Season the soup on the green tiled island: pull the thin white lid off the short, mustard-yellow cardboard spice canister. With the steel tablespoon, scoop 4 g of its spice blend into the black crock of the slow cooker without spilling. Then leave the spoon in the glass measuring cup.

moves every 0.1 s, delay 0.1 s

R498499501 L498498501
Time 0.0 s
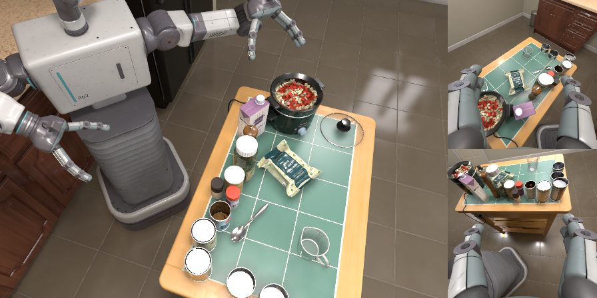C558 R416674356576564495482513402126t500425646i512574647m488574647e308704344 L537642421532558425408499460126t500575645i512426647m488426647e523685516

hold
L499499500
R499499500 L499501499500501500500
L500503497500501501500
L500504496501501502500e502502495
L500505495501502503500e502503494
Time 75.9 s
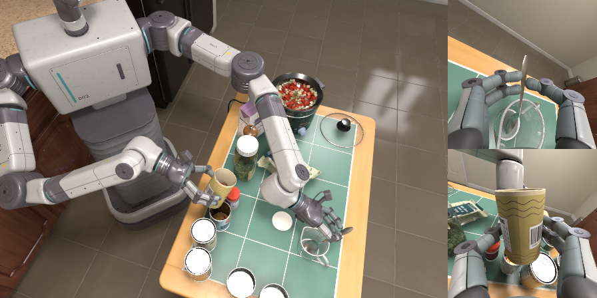C558 R497697340590530468478467408055t500463645i512535646m488534646e355707345 L586721318580546463486454412011t500516630i512488630m488488630e519673431

Lt500516502i500481502m500481502
Lt500515508i500482509m500481510
Lt500517515i500483515m500482515
Lt500517513i500482513m500482513
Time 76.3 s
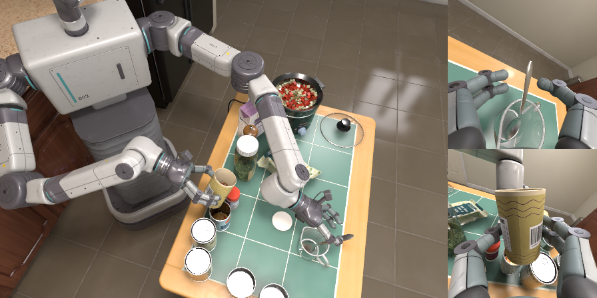C558 R497697340590530468478467408055t500463645i512535646m488534646e355707345 L586721318580546463486454412048t500533633i512468634m488468634e519673431

Lt500512507i500487507m500487507
hold
hold
Lt500501499
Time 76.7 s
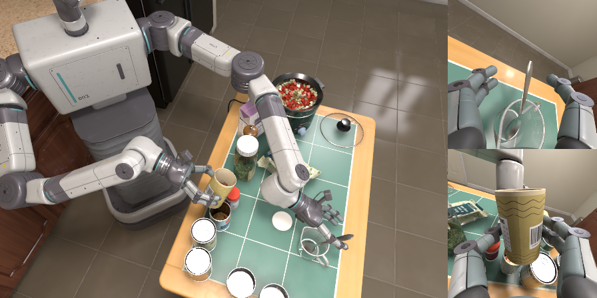C558 R497697340590530468478467408055t500463645i512535646m488534646e355707345 L586721318580546463486454412084t500551646i512450647m488449647e519673431

Lt500501500
hold
Lt500501500
L494494503
L486486507
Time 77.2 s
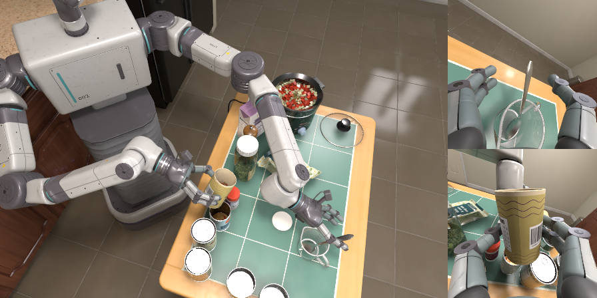C558 R497697340590530468478467408055t500463645i512535646m488534646e355707345 L585721319580547463486455412086t500552646i512450647m488449647e519672432

L479475511502500502500
L474464514505502505500
L472455515509505509500
L472447516513509515500
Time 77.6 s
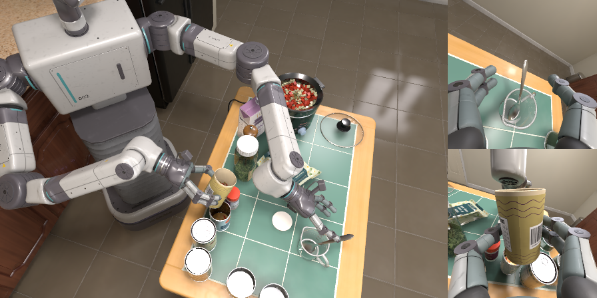C558 R497697340590530468478467408055t500463645i512535646m488534646e355707345 L577710323577552464486458410086t500552645i512450647m488449647e522668437

L474444515516512519500
L475442515517514521500
L472446514516517520500
L467450515516521520500
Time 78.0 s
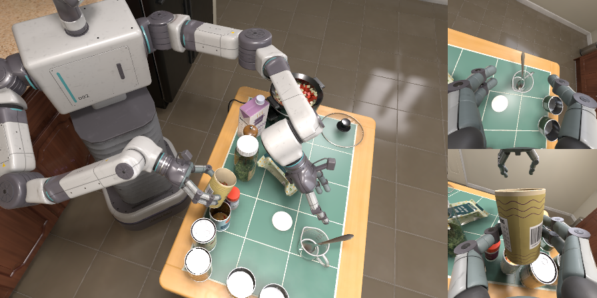C558 R497697340590530468478467408055t500463645i512535646m488534646e355707345 L564685330549580467476476406086t500552645i512450647m488449647e523656441

L464462515515524518500
L460471514514527515500
L458483513512529513500
L456492513510530511500
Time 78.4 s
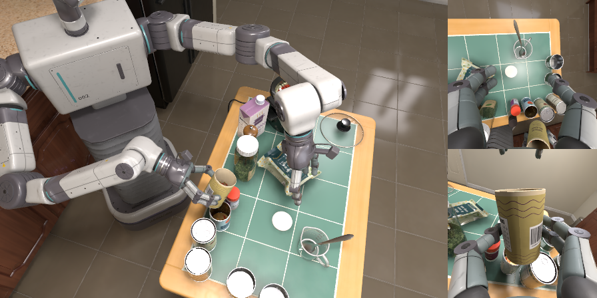C558 R497697340590530468478467408055t500463645i512535646m488534646e355707345 L547674335517594472446485417086t500552645i512450647m488449647e521651439

L455498512507531510500
L454501512505532510500
L455502512503532510500
L454503511501533510500
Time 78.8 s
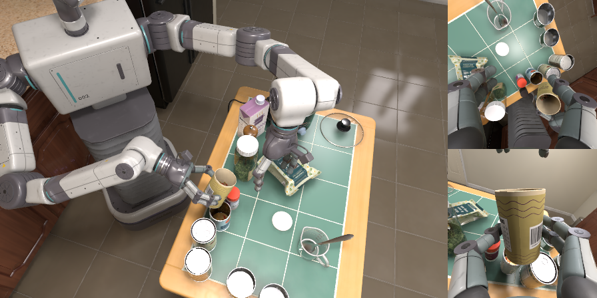C558 R497697340590530468478467408055t500463645i512535646m488534646e355707345 L530674339494597477420482443086t500552645i512450647m488449647e521654439

L455503511498532511500
L458502511497529511500
L464502509497525510500
L473501506497518507500
